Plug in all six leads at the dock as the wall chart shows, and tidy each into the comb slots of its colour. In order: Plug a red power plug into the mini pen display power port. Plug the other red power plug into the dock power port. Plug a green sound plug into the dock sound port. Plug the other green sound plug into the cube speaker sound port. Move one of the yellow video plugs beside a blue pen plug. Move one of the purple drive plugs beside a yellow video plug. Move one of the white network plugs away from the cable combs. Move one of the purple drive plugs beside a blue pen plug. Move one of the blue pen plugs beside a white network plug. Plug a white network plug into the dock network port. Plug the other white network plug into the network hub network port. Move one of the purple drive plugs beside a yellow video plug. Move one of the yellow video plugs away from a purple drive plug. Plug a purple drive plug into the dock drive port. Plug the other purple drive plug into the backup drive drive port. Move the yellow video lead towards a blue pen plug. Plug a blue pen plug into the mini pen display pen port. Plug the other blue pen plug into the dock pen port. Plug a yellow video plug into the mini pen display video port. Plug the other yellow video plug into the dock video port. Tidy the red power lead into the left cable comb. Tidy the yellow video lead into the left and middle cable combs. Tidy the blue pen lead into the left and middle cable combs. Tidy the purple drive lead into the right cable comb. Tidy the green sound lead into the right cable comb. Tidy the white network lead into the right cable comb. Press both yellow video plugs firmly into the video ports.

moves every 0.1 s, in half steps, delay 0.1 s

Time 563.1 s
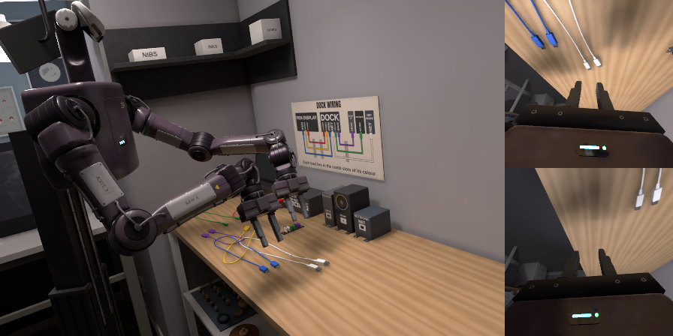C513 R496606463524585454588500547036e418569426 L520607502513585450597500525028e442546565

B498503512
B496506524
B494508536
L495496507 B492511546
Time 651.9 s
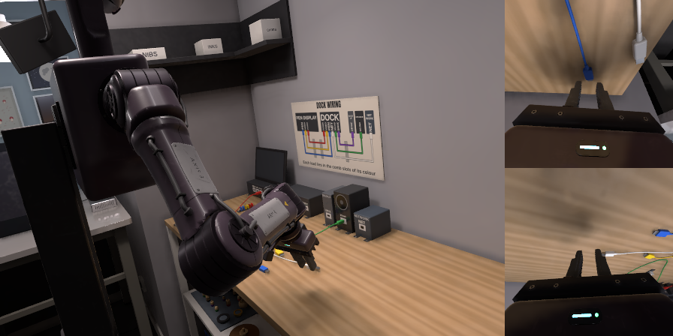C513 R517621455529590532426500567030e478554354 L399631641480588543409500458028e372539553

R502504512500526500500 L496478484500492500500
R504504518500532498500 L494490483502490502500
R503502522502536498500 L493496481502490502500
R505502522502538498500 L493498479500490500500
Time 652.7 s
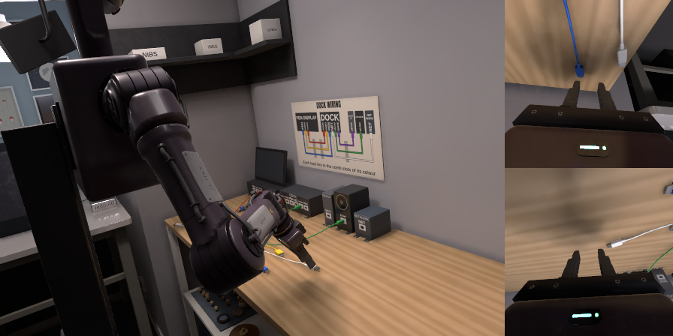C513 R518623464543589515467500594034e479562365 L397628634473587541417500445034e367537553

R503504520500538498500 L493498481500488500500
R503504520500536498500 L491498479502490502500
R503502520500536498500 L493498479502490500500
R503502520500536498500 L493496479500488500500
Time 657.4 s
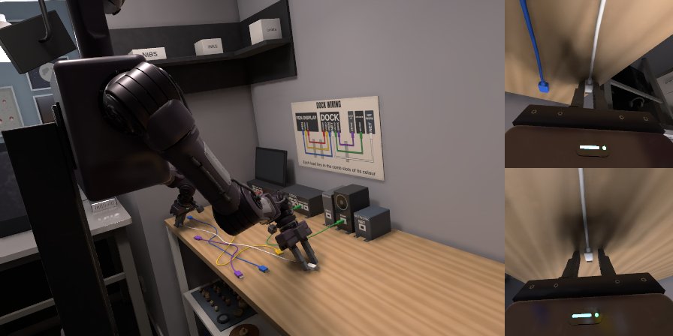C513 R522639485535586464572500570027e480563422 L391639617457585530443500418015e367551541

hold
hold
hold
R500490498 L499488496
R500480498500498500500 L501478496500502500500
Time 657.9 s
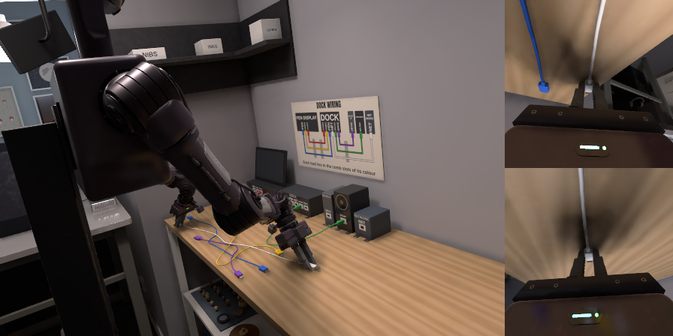C513 R522639485535586464572500569014e480563422 L391639617457585530443500418015e367551541

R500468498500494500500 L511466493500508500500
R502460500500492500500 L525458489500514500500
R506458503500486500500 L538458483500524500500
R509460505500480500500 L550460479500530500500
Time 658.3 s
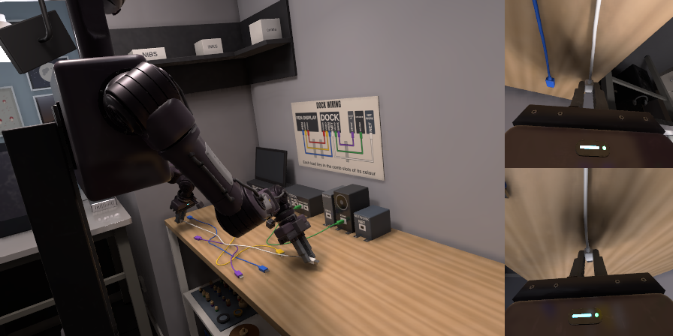C513 R522633486536586466569500572014e482564419 L394633617459585533438500422015e365550540

R509462507500478500500 L558460478500532500500
R507462507500478500500 L558462478500534500500
R507462509500476500500 L558462478500536500500
R509462507500476500500 L557462476500536500500e496486513
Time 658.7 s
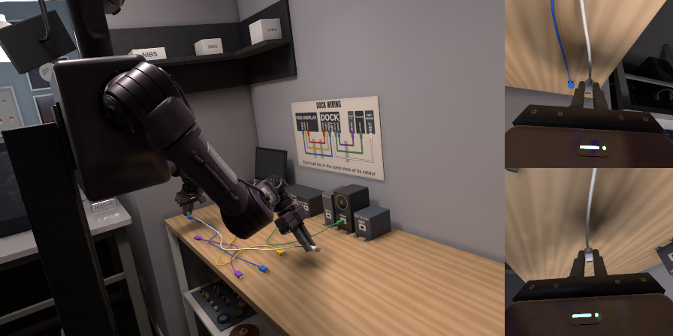C513 R524625488541587472556500583014e485563415 L407624612469585542420500440015e362549540

R509462507500478500500 L559462476500534500500e500486514
R509464507500478500500 L560462478500534500500
R507462509500478500500 L559462476500536500500
R507462507500478500500 L557462476500536498500
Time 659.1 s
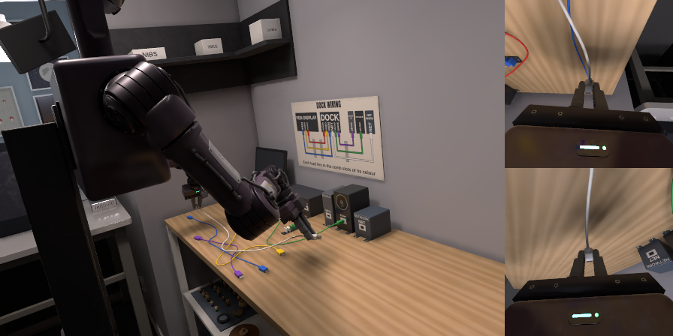C513 R526616490546587480540500591014e488562412 L420616608481585549407500464015e361547542

R507462507500476500500 L558462478500536498500
R507464507500476500500 L558462478500534500500
R509464507500478500500 L559462476500534500500
R509464507502478500500 L559462476500536500500
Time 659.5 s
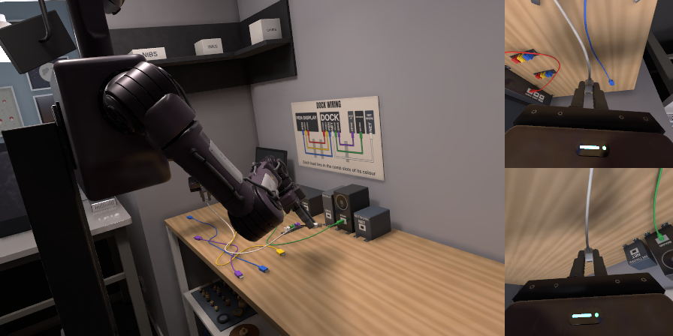C513 R528608492549587488523500597014e490562409 L433608603495585552400500490015e361544544

R507464507502478500500 L558462478500536500500
R507462507500478498500 L558460478500534500500
R507462507500478498500 L559460476500534500500e522494517
R507462507500476500500 L559462476500536498500
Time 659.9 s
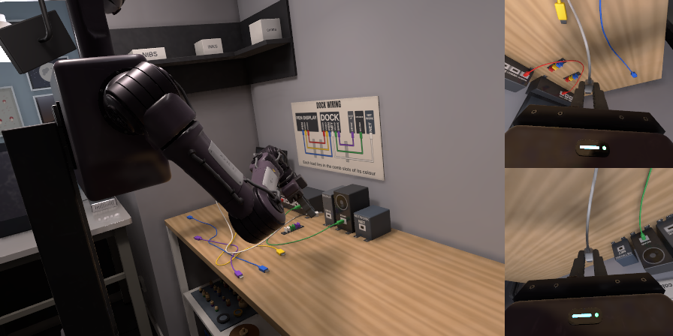C513 R530600495550586497506500600014e490562406 L447600599509585552402500518015e364543547

R509462507500476500500 L558462478500536500500
R507462509500478500500 L557462476500536500500
R507462509500478500500 L559462476500534500500
R507464507500478500500 L559462476500534500500
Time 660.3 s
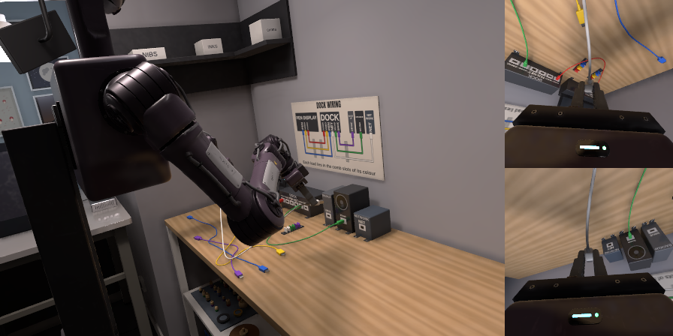C513 R532592497550586506488500599014e489563406 L460592594523585547410500544015e369542550

R507464507500478500500 L559462476500536498500
R507464507500476500500 L557462476500536498500
R507462507500476500500 L557460476500536500500e544492516
R507462505500478500500 L557460476500534500500e544478525
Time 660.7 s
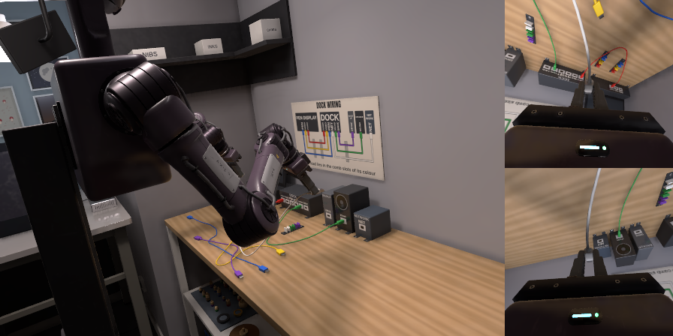C513 R534584500548586515470500596014e486564407 L474584590535585539426500567015e376542552

R507464507500480500500 L556464479500532500500e538466527
R507468505500480500500 L550466479500530500500e533466524
R504476503502486500500 L536474483500524498500e526474517
R502484502502490500500 L523482487500514498500e519484510
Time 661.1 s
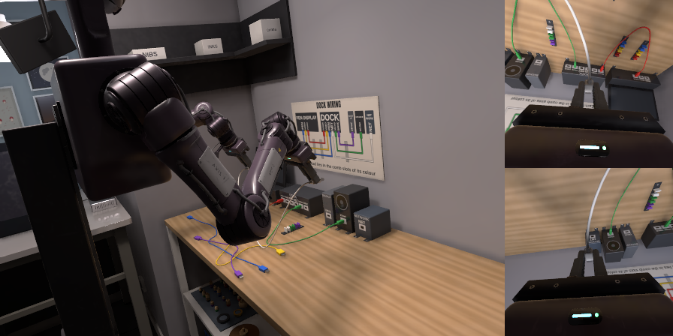C513 R536577502545587522455500589014e482566411 L486577585543585529445500583015e384536558

R500490498 L509490493500506500500
L501494496500502500500
hold
hold
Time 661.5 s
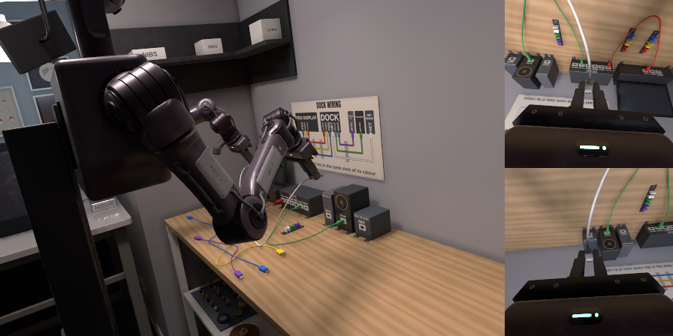C513 R536574502544586525451499587014e481566413 L489575584546585526451500587015e386533559

hold
hold
hold
R499504496e501504510 L498504496e506506501
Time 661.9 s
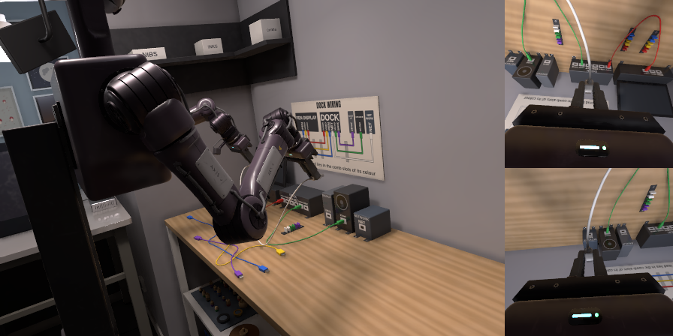C513 R536575502544586525451499587014e481566413 L489574584546585526450500587015e386533559

R499516496e501516510 L498516496e506518501
R500532498e501530506 L499530496e506534499
R500544498e502538502 L500544498e504542499
R499550496e504540499 L500550498e502546498
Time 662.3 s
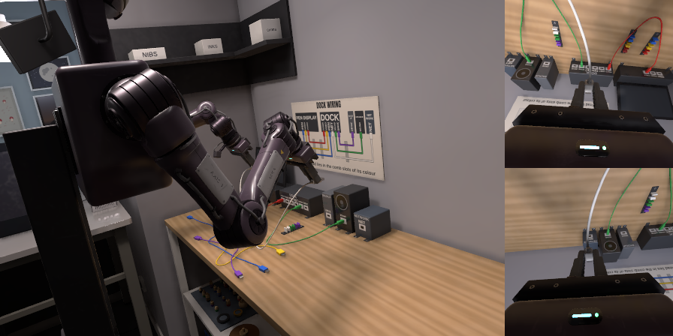C513 R536579502544586525451499587014e481570413 L489579584546585526450500587015e386537559

R499546496e502538500 L498544496e504544498
R498538496e502536504 L498536496e504540499
R498534496e503536506 L498532496e506538501
R499534496e502538504 L499534496e506540501
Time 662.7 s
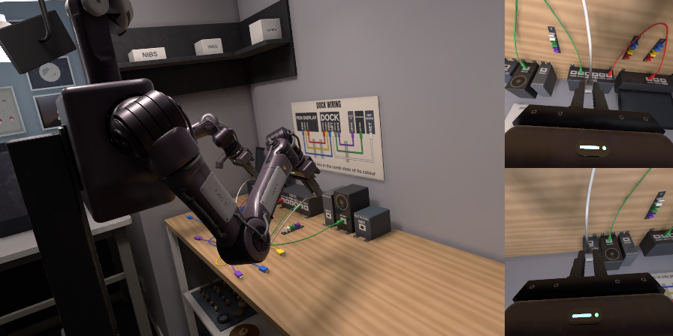C513 R536589502544586525451500587014e481579412 L489589584546585526450500587015e385547559

R500536498e502538504 L499538496e506542499
R500534498e503536506 L500534498e506540501
R499524496e503534510 L500522498e508536503
hold
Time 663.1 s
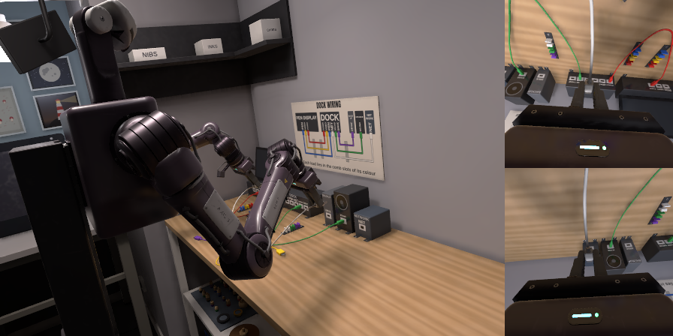C513 R536598502544586525451500587014e481588413 L489598584546585526450500587015e386555559

hold
L498496496
hold
hold
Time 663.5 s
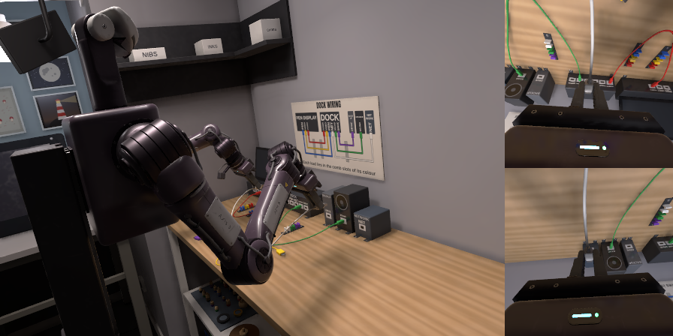C513 R536599502544586525451499587014e480590413 L489599584546585526450500587015e386557559

R500500498
R502502500 L502500498
R506508501 L508508501
R517520506 L517520506
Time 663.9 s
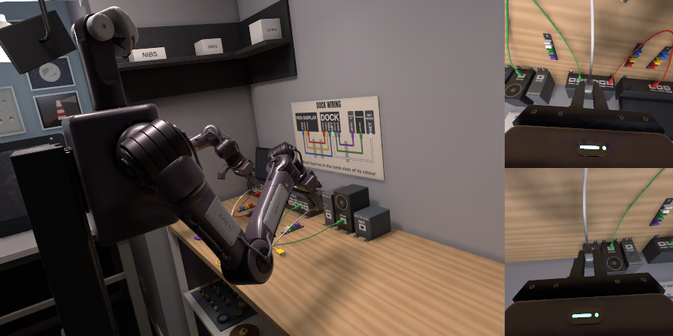C513 R536599502544586525451500587014e481590413 L490599584546585526450500587015e386558559

R532538516 L530538514
R543552523 L541552523
R550562526500498500500 L550560528
R552566530 L554564529
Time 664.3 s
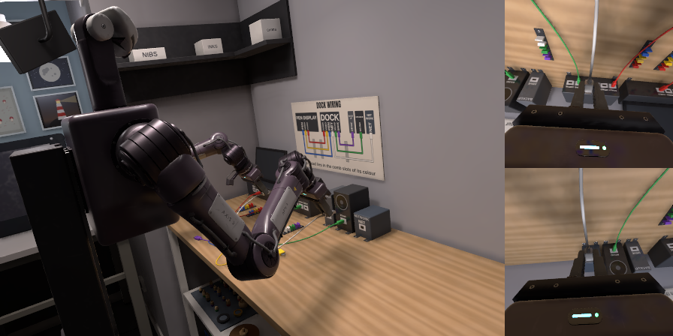C513 R544609507544587524451500587014e484588414 L497609589545585525451501587015e391561557

R554568529 L554566527502500500500
R552566528 L554566527
R550558526 L552558526
R546546526 L545546524
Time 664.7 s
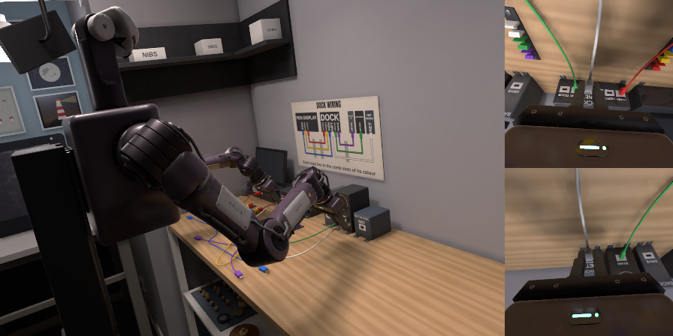C513 R556624514543587524451500587014e490583419 L510624596545586525451500587015e404564554

R539532521 L539530521
R528518517 L530516516
R519506510 L519506508
R511500505 L510500503
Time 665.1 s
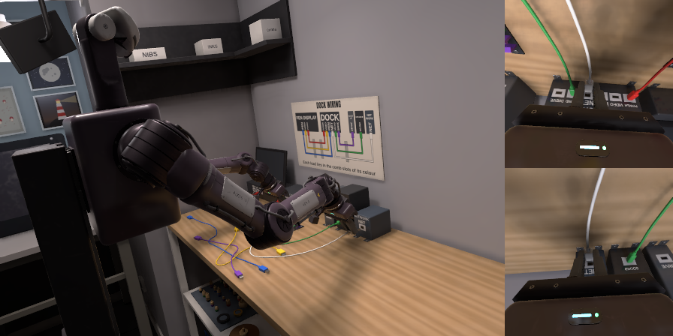C513 R565631519544587525451500587014e494577426 L518631601545585526451500587015e416563551

hold
L500496498
hold
hold
R502498498 L500498498
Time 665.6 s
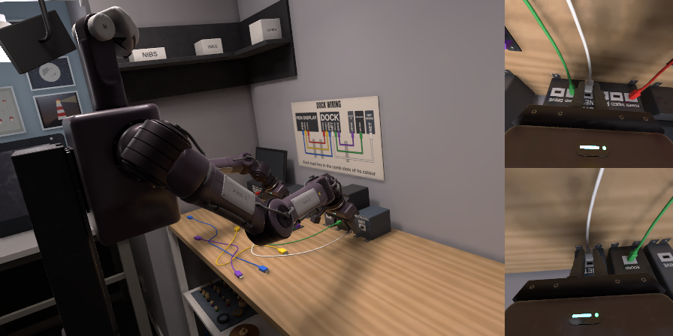C513 R566631519544586525451500587014e495575428 L519631601545585526451500587015e418562551

R506496499498500498500 L504496499
R510494503 L510496501
R513496504500500500500 L513498504500500502500
R517496506500500502500 L515496506
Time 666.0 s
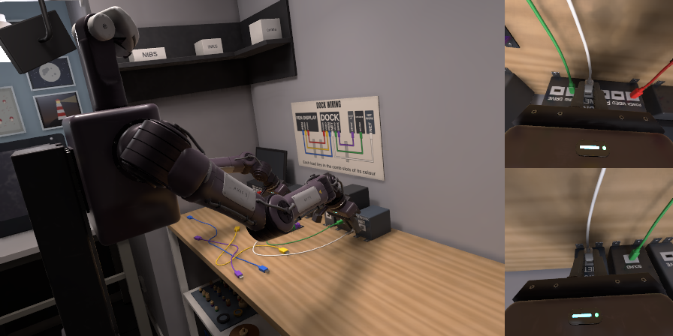C513 R568631520544586524451501587014e495574430 L521631602545585526451500587015e420562550

R519496508 L517496506
R521496509 L519496510500500500500
R521498509 L519498510502500498500
R525500509510500485500 L522500511508500485500
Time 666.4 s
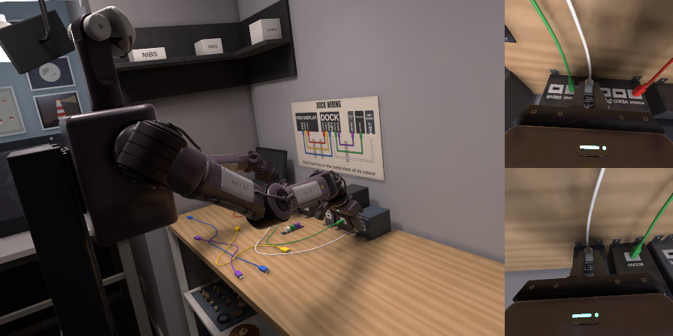C513 R569631521542588523451501587014e497568435 L523631603544587525451500587015e428558548

R526502511515500474500 L521502509513500476500
R517498506507500491500 L513498506507498489500
R517494506497500508500 L513494506495498509500
R517496506497500508500
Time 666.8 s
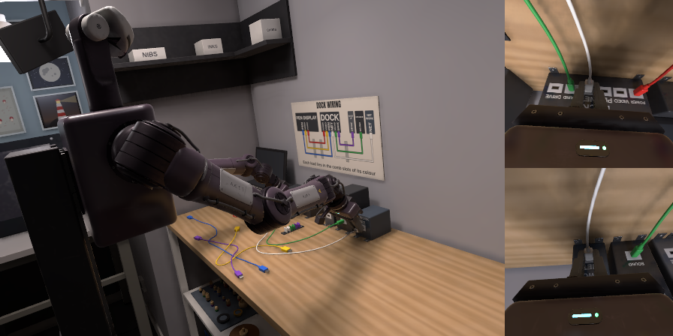C513 R570631522546585526450501587014e496570433 L524631604548583527451500587015e424561548

L515496504500500500500
hold
hold
R510498503502502498500 L508496503
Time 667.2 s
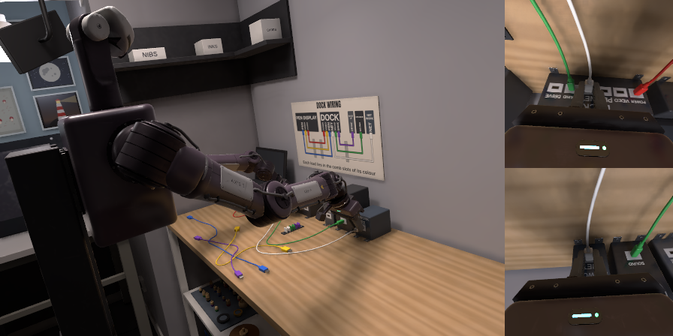C513 R570631522544587524450501587014e497567436 L524631604545586525451500587015e430557548

R506498499 L504496499502498498500
R499498496502500498500 L499496496
R497498494 L495496495
R495496495 L495496495
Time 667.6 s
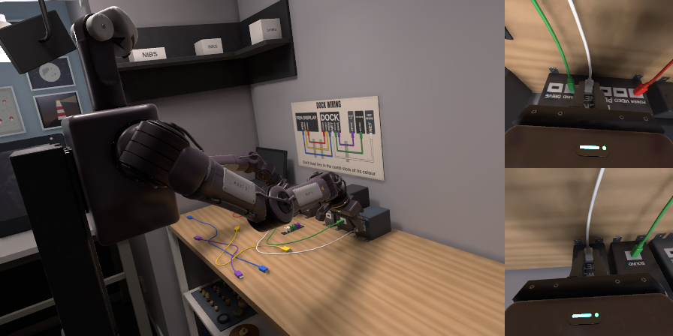C513 R570631522544586524451501587014e497570434 L524631604545585526451500587015e427559549

L495496495500500500500
R497496494
hold
hold
hold
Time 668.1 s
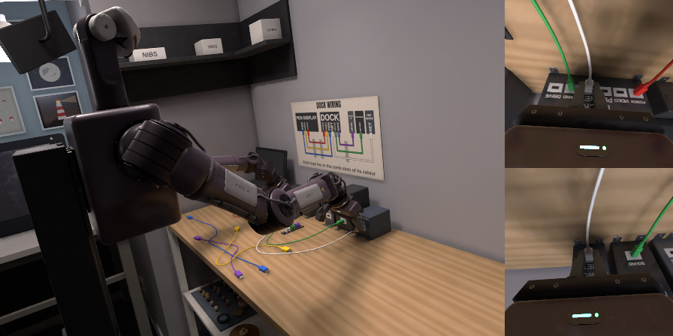C513 R570631522545586524451501587014e496571432 L524631604545585526451500587015e425559549

R499496496 L499496496
R502496498500500502510 L502496498500500500510
R502496498500500502506 L502496498500500500506
R502498498
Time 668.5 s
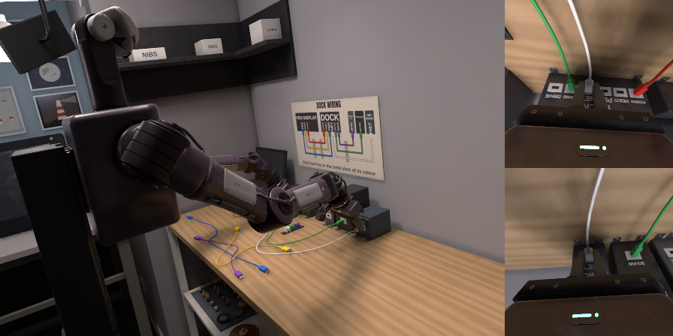C513 R570631522544587524450501587014e496570433 L524631604545586526451500587015e426559549

hold
hold
hold
R496496497
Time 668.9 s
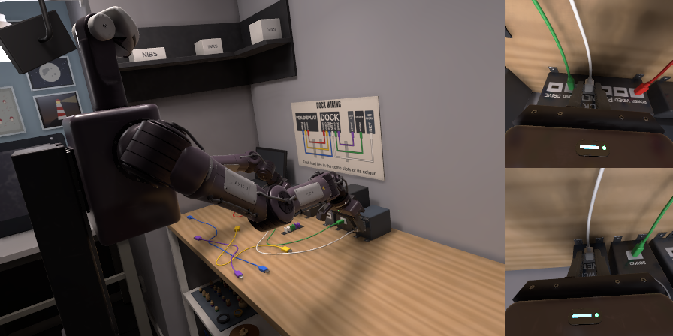C513 R571631522544587524451500587020e497569434 L525631604545586526451500587021e427558549

R493488493 L491490493
R489482489 L487480490
R478472485 L476470485
R465464476 L465462476
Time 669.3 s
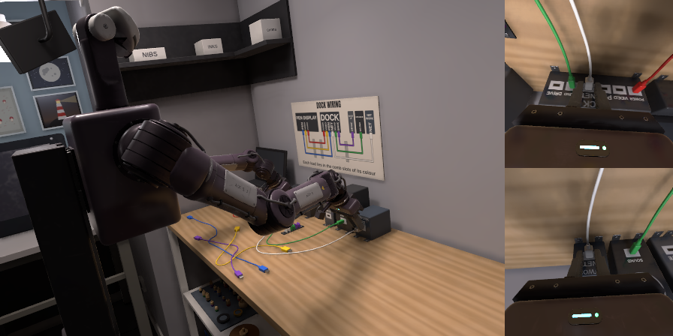C513 R569628521544587524451500587020e496571432 L523628603545585526451500587021e424559550

R450462468 L448462468e434510521
R439464462 L439464462e430506521
R447474466 L445474467e445506511
R463486477 L463484477
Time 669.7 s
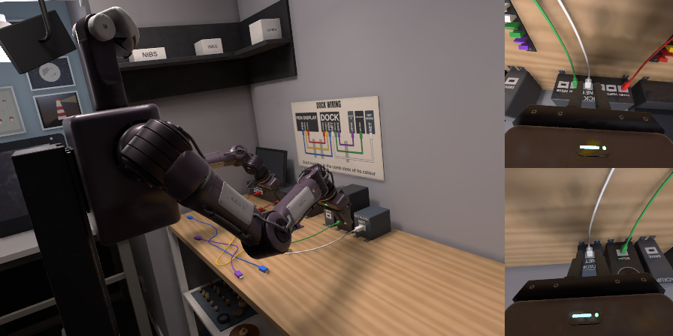C513 R558621515544586525450500587020e492580422 L512621597545585526451499587021e409562554

R484496488 L484494488
R497500494 L495498495
hold
hold
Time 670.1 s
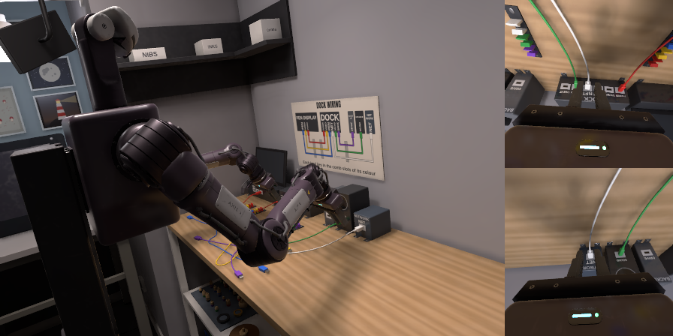C513 R555620513544587524451500587020e490583419 L508620595545585526451500587021e403563555

hold
hold
R498496498
R498496498
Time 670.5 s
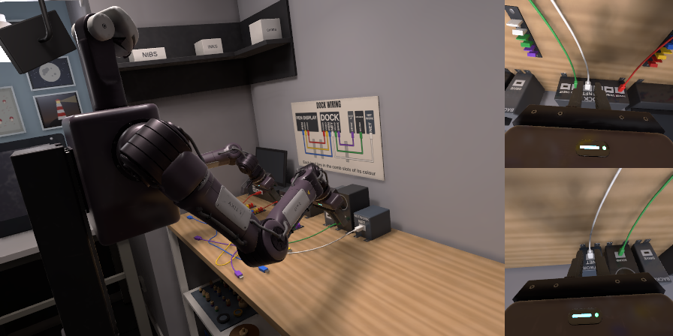C513 R555620513544587524451500587020e490583419 L508620595545585526451500587021e403563555

hold
hold
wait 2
L499498494502498498500
L503500490501492496500
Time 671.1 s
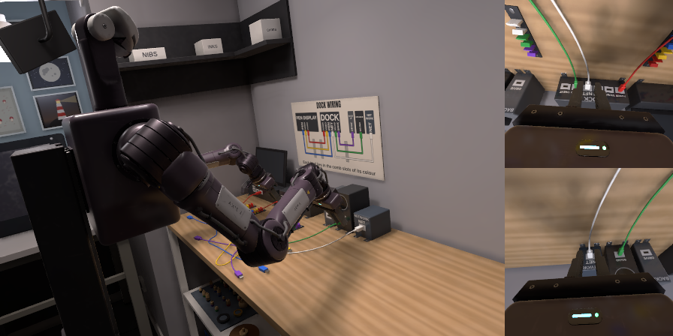C513 R554619513544587524451500587020e490583419 L508620595545585526451500587021e403563555

L506500483501488494500e502524484
L505500479503482492500e497536476
L499500476503474492500e492542471
R498498496 L489498477503466490500e487546465
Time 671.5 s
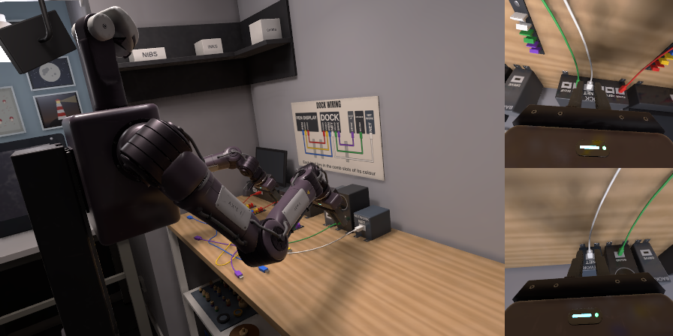C513 R554619513544587524451500587020e490583419 L509620592546583531443501582021e401568552

L473498481500460488500e479548458
L456498484496452488500e474550453
L434498486495444491500e469550448
L412500489491438493500e462548442
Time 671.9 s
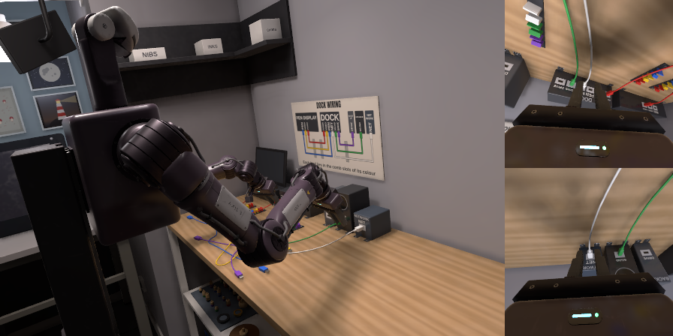C513 R554619513544587524451500587020e490583419 L504620589541580544421507561021e396578543

L390502488487434496500e458544439
L369506485486430498500e452538438
L354508480484428502500e448530438
L347506473482428504500e450522442
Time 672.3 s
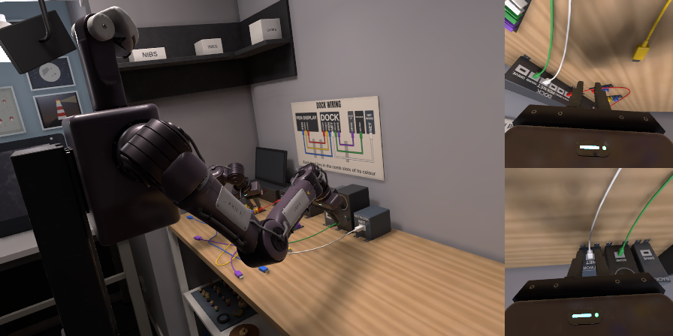C513 R554620513544587524451500587020e490583419 L480621586520583552402514514021e385589529

L348504465483432506500e453514446
L358502460485438508500
L374498458485444508500
L392496457487454508500
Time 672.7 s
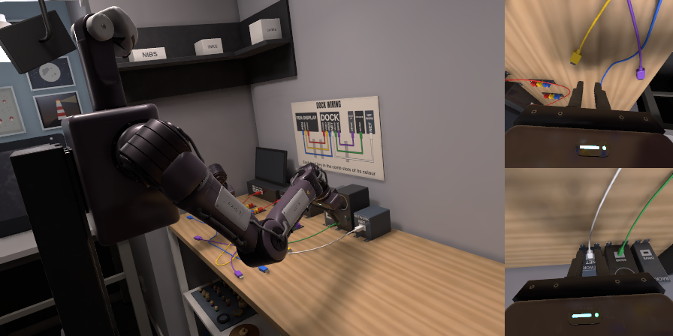C513 R554619513544587524451500587020e490583419 L446622579491590543408509462021e373593515

L415494463489462507500
L440494471493472505500
L465494480496484502500
L487496492498494502500
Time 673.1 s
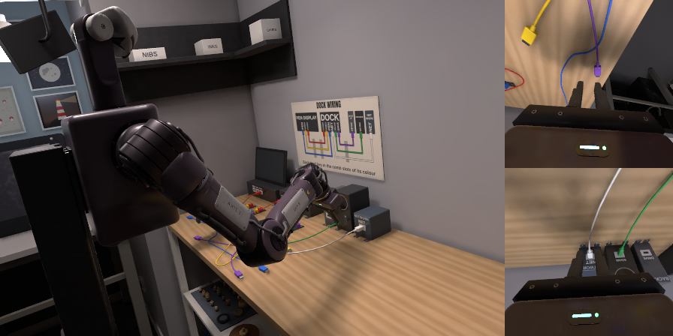C513 R554619513544587524451500587020e490583419 L427621572476592530423501436021e367593506

L498498496
hold
hold
hold
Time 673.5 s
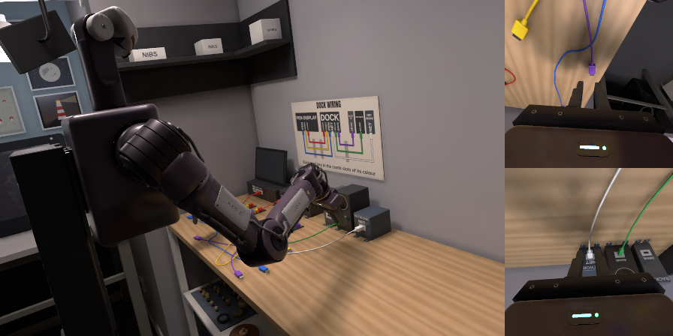C513 R554619513544587524451500587020e490583419 L425621571475592529425500434021e366593506

hold
hold
L502500498
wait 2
L500498498
hold
L498500498500498500513
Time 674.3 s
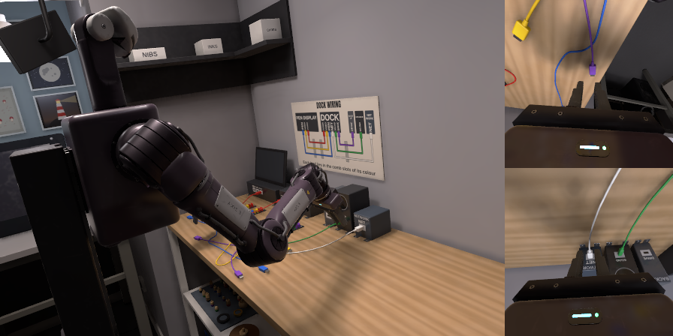C513 R554619513544587524451500587020e490583419 L425621571475592529425500434021e366593506

R500498498 L494506499500494500500
L490514501500488500500
R502500498 L484524504500482500500
R502500498 L482526504500480498500
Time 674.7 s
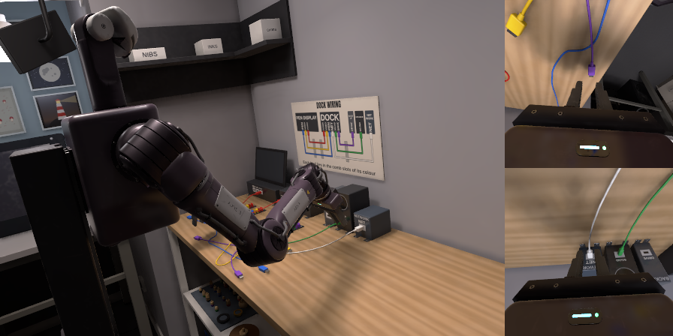C513 R554619513544587524451500587020e490583419 L424624572473592527429500429032e366593506

L486520502500484498500
L492512499500490500500
L496506499
L498500498500498500500
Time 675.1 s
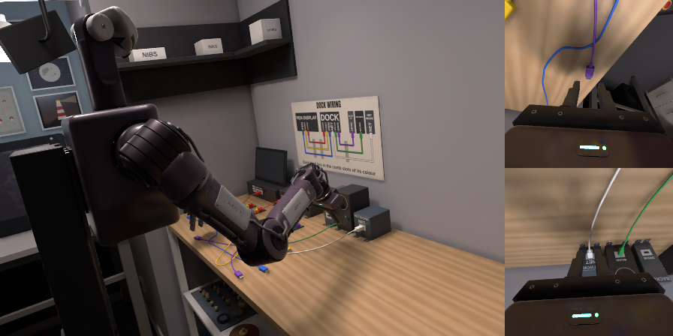C513 R555620513544587524451500587020e490583419 L421628573471593523437500422034e366593506

hold
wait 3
R500500498
hold
hold
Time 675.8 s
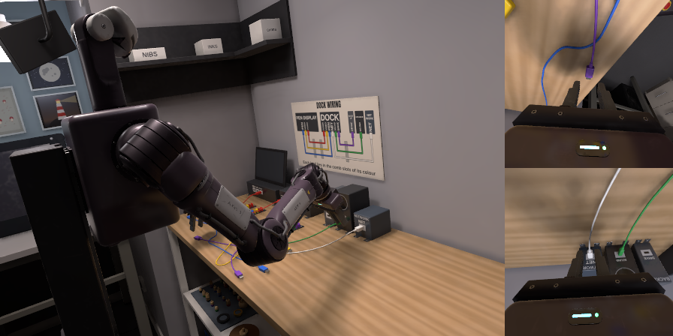C513 R555620513544587524451500587020e490583419 L421628573471593523438500422034e366593506

R499498496502500498500 L499506496500504500500
L499516496502506500500
L499526496502508500500
L500534498500508500500
